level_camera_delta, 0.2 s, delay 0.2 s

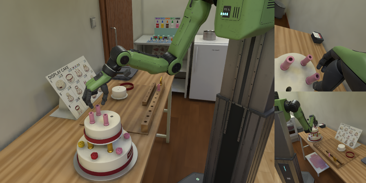R -180 419 750, -10 99 8, -90 -5 -43, 34, tips 14 22 124, 23 71 126, 6 71 125, -10 42 61. Base. Camera 676, -1 44 90, 100 3 0

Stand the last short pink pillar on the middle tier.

R526497559499520498501t500500500i500501500m500500500r500499505 B500500500
